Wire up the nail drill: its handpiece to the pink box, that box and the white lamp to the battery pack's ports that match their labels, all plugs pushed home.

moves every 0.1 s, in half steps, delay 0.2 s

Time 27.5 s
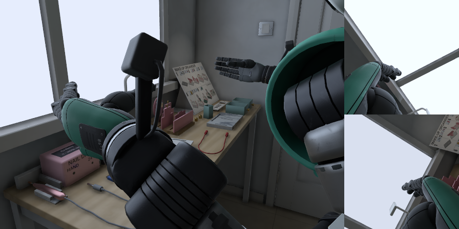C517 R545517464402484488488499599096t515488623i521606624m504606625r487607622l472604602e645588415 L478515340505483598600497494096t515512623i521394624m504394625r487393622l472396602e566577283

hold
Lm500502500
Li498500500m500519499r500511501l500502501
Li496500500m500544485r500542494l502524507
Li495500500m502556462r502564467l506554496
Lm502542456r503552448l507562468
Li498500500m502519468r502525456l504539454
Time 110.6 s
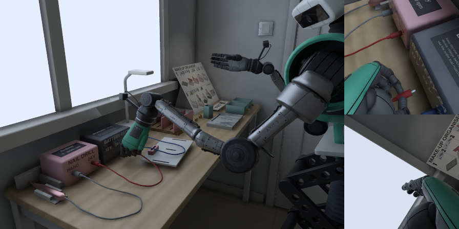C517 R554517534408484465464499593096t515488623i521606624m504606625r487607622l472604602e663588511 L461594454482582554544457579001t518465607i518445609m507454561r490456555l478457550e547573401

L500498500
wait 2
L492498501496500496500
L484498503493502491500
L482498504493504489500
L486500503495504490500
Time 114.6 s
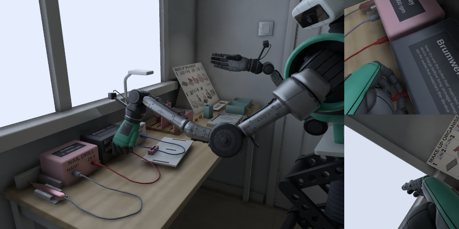C517 R554517534408484465464499593096t515488623i521606624m504606625r487607622l472604602e663588511 L454594457489586551542458580000t516464606i518444609m507454562r490456556l478458551e540566409

Lt504481488i505520485
Li505519486
Lt502490495i502511494
Lt499500500i500501500
Lt500501500i500499500
L500500502t500502500i500498500
Lt500502499i500498499
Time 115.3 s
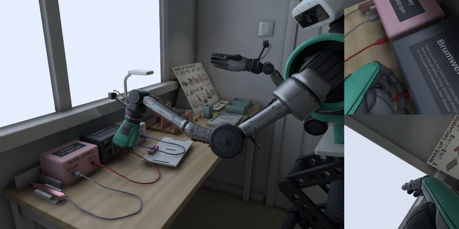C517 R554517534408484465464499593096t515488623i521606624m504606625r487607622l472604602e663588511 L454594457489585551542458580002t516465607i518443610m507454562r490456556l478458551e540566408

Lt500503500i500498500
Lt500506501i499492499m500501504r500502504l500501503
Lt501503500m500501506r500501504
Li499495499r500501504l501502506
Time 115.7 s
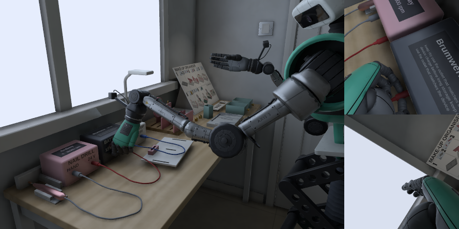C517 R554517534408484465464499593096t515488623i521606624m504606625r487607622l472604602e663588511 L454594457489585551543458580007t516469606i518439609m507455563r490457556l478458551e540566409

Li500500499m499500506r500503504l500501504
L501490494m499500506r500502504l500500503
L505476486m500501505r500501504l500500502
L512458475i500501500m500500502r500499503
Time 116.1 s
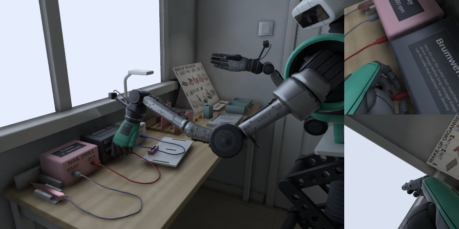C517 R554517534408484465464499593096t515488623i521606624m504606625r487607622l472604602e663588511 L454594457489585551542458580010t517471606i518435608m506456571r490460562l478460557e540566409

L525446470500500502500m500500502r500500502e501504468
L531434463497500510500t499506501i499494500m500500501r500500502l501500501
L528426457494498521500t499512502i499488500
L522420450493496531500t498511501i499488500
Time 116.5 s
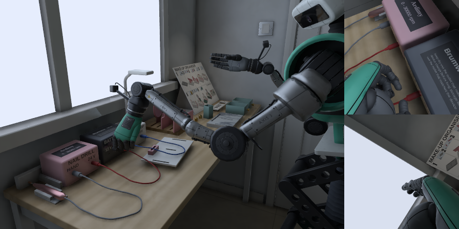C517 R554517534408484464464499593096t515488623i521606624m504606625r487607622l472604602e663588511 L458584451486585550544459580011t517471606i517435608m506456574r490460565l478460558e541567403

L519420448493494535500t498508500i499492500l500501501
L519422446491496537500t499504500
L521422440491496537500t500502500
L526422433491496537500e520500430
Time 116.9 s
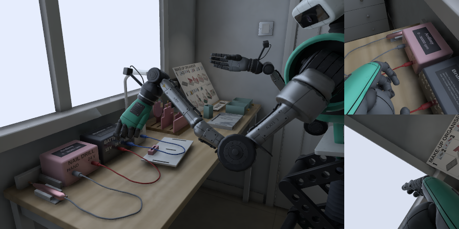C517 R554517534408484464464499593096t515488623i521606624m504606625r487607622l472604602e663588511 L462568441465582545548474584029t515483607i516423608m506456574r490460566l478461559e544569392

L530422429493494535500
L532428429493496533500
L532436431495496529500
L527450443496496522500
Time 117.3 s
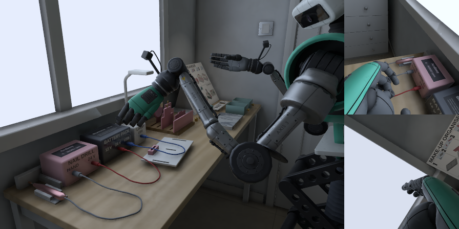C517 R554517534408484464464499593096t515488623i521606624m504606625r487607622l472604602e663588511 L467552427445573540550491586029t516484607i516422608m506456574r490460566l478461559e549570379

L518464458497496514500
L510480477497498508500
L503492490
hold
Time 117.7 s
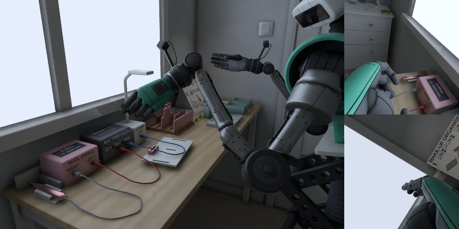C517 R554517534408484464464499593096t515488623i521606624m504606625r487607622l472604602e663588511 L471544418436567537549499587029t516484607i516422608m506456574r490460566l478461559e553570372

hold
hold
hold
hold
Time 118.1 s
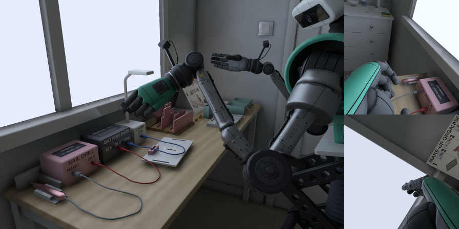C517 R554517534408484465464499593096t515488623i521606624m504606625r487607622l472604602e663588511 L471544417435567536549500587029t516484607i516422608m506456574r490460566l478461559e553570372

hold
hold
hold
hold
